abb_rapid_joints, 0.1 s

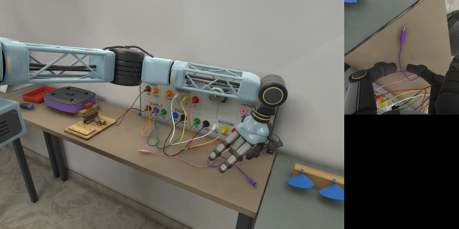R joints 18 103 -91 68 -76 -95 -42, 596 -600 62, 3 15 -99, -73 68 8, 22, tips 0 -24 158, 30 125 157, 0 22 160, -30 124 157. Torso joints 645. Camera -171 -590 601, 84 29 -45, 34 -94 2
MoveAbsJ [17.6,102.6,-90.8,67.8,-75.7,-94.7,-42.3], vmax, fine, tool0;
g_MoveTo 22.1;
Set_thumb [0.0,-23.8,158.0];
Set_index [30.3,125.2,156.6];
Set_middle [0.0,21.6,160.0];
Set_ring [-30.3,124.5,157.0];
Set_torso [645.0];

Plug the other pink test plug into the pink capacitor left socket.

MoveAbsJ [18.4,103.8,-89.4,67.0,-74.8,-92.7,-39.8], vmax, fine, tool0;
g_MoveTo 21.9;
Set_thumb [0.0,-23.7,158.0];
Set_index [30.3,125.2,156.7];
Set_middle [0.0,21.4,160.1];
Set_ring [-30.3,124.3,157.2];
